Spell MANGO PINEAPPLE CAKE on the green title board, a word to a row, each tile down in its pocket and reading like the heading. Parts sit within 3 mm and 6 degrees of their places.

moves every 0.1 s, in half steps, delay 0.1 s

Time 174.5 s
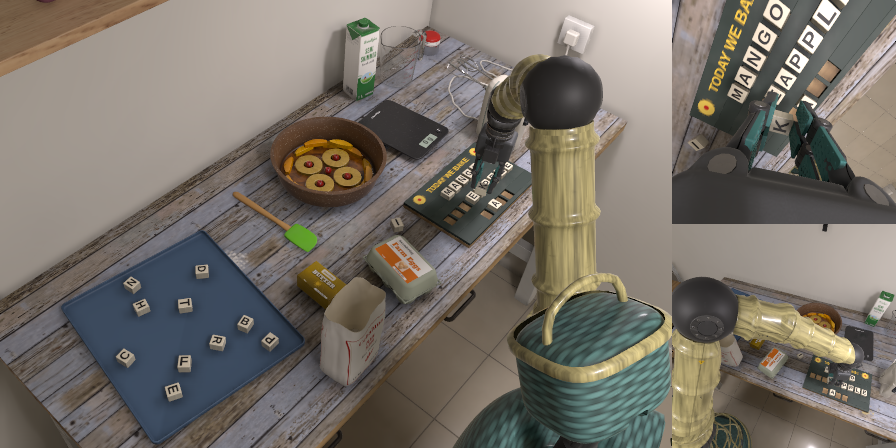C547 R607779545499600500587501451027e589648452

R561524520499526498500
R538530514500522500500
R516526506502514499500
R504518500502508499500
R498508497
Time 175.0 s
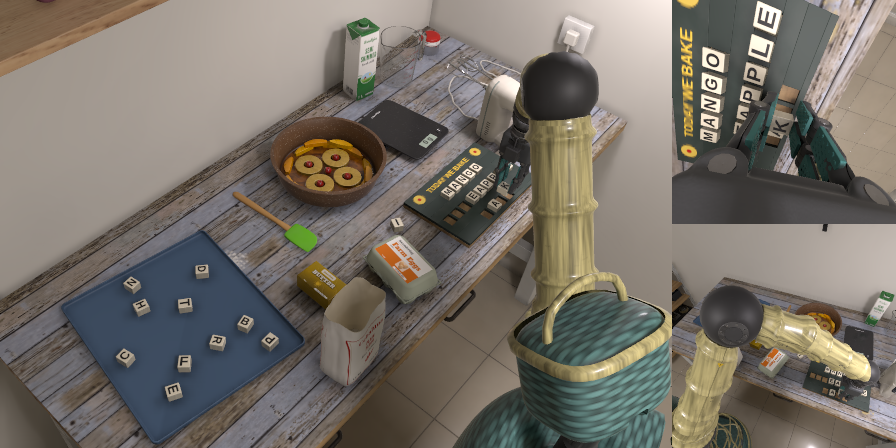C547 R619785549500600500576500435027e591652460

R499502498500502500500
hold
hold
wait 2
R499500498
hold
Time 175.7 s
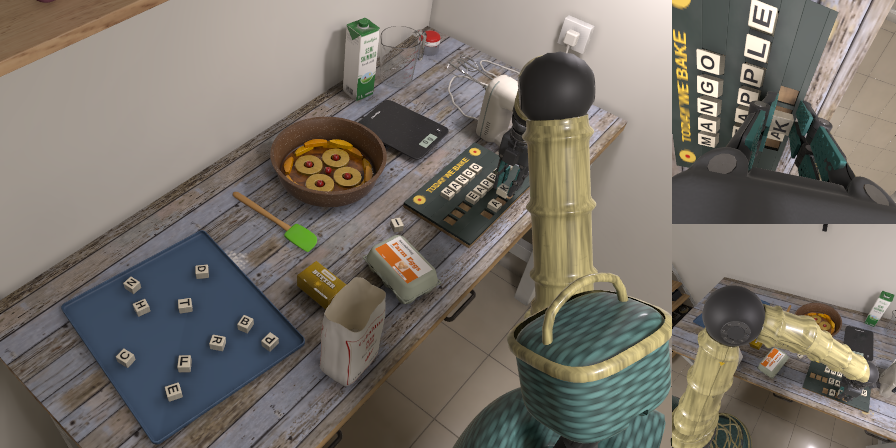C547 R619786549500600500575500434027e590652460

hold
hold
R498504497
R498512497
R498516497
R499516498
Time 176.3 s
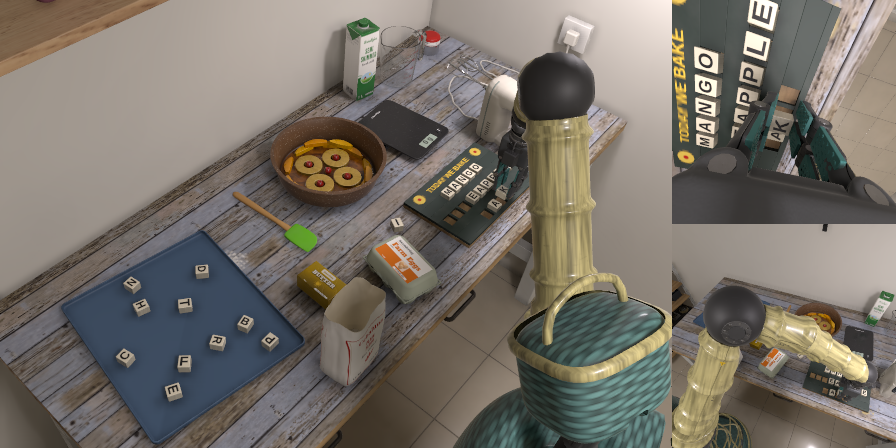C547 R619788549500600500575500434027e590653461

R501516497
R501516497
R499514498
R499512498
R500510500
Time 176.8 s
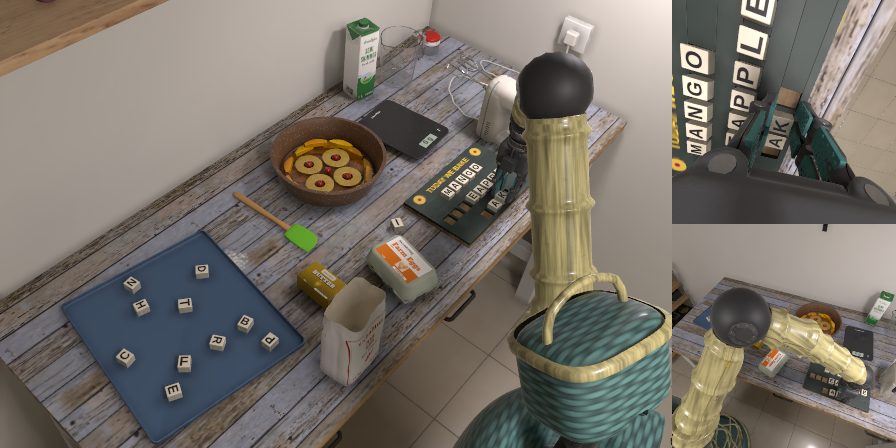C547 R619792548500600500575500434027e591654464

R500506500
hold
hold
R500502500500500500510
R500502500500500500509
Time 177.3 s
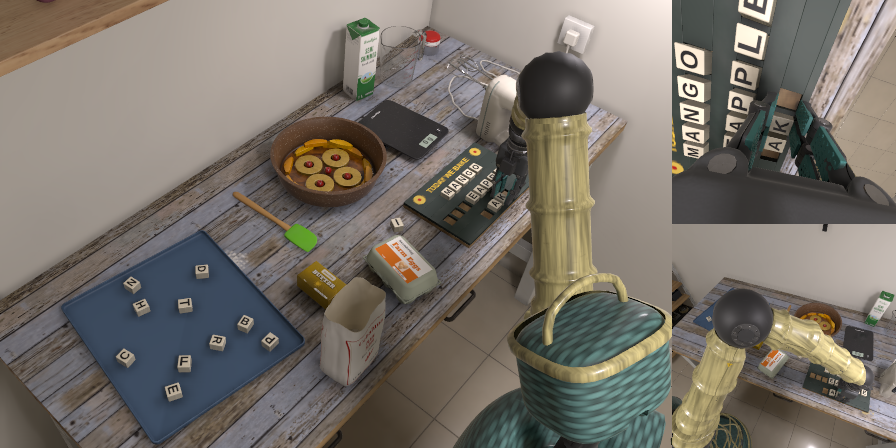C547 R619793548500600500575500434027e591655464

hold
hold
R498484497500500500504
R496464498
R478450492502492499500
